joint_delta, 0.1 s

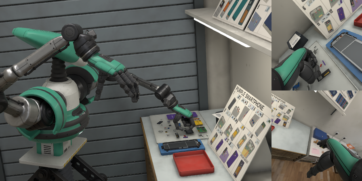R joints 20 118 20 94 -65 83 -167, 414 -413 1301, 0 0 -100, 100 0 0, 96, tips 15 -12 123, 21 106 124, 4 106 125, -13 107 122, -28 104 102. L joints 75 86 -84 115 56 -53 52, 474 380 879, -6 -2 -100, -98 -18 6, 2, tips 18 -34 106, 19 -59 108, 6 -43 74, -10 -40 66, -21 -39 60. Torso joints 256. Base. Camera 797 -1554 1650, -26 93 -27, 96 25 -9

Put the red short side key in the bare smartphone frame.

L496485504505465447599500t500500500i500500500m500500500r500500499l500500500
